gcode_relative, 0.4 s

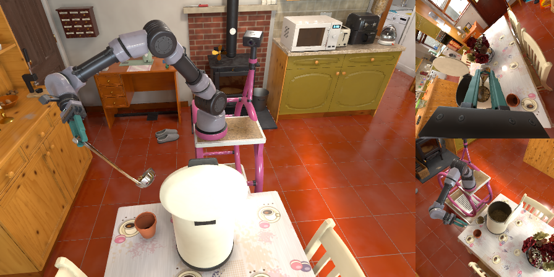R 682 -558 1313, 80 39 -46, -7 -70 -71, 19. Camera 1368 -193 1793, -80 5 -59, 8 100 -2

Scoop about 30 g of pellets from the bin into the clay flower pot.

G91 G1 X-11.6 Y-13.4 Z-92.9 A0.4 B0.0 C-2.8 S9.9
